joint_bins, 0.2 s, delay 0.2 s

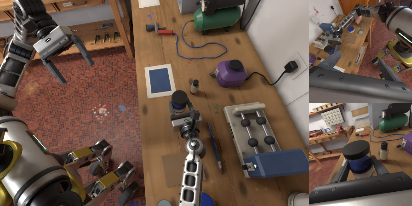R joints 63 72 -73 98 -28 25 -77, 543 -242 108, 62 74 -26, 77 -64 0, 63. L joints 92 36 -50 100 -50 87 -53, 350 35 331, -23 -74 -63, -79 52 -32, 110. Torso joints 378. Camera 292 -383 717, 28 33 -90, 62 -78 -9

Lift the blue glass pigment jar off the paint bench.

131 120 120 144 114 120 137 123 142 122 111 131 103 123 167 255 128
